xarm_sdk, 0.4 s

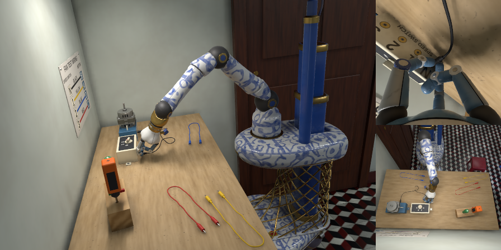R 681 64 31, 49 -21 -84, -6 96 -28, 11, tips 0 -16 139, -18 -10 95, -1 4 143. Base. Camera 599 1305 664, -10 -92 -39, -98 15 -10
arm.set_servo_cartesian([681.0, 63.7, 30.9, -161.9, 27.4, -167.8])
arm.set_gripper_position(66)
arm.move_thumb(0.0, -16.0, 138.6)
arm.move_index(-17.8, -10.0, 95.0)
arm.move_middle(-1.3, 4.0, 142.6)
base.move(0.0, 0.0, 0.0)

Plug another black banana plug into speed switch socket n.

arm.set_servo_cartesian([682.1, 67.1, 28.9, -162.1, 27.5, -167.5])
arm.set_gripper_position(46)
arm.move_thumb(0.0, -15.3, 135.3)
arm.move_index(-17.8, -9.9, 95.6)
arm.move_middle(-0.7, -4.1, 139.6)
